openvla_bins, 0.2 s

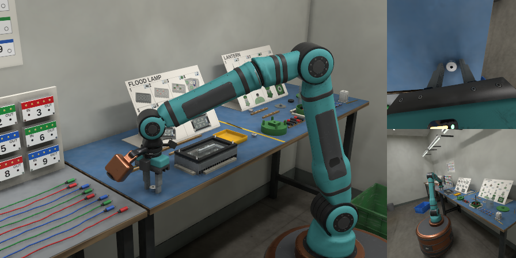R -135 195 1493, -1 93 36, 81 22 -55, 37. Base. Camera 730, 1 -93 -36

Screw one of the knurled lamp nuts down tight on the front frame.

128 128 128 128 128 128 1 128 128 128
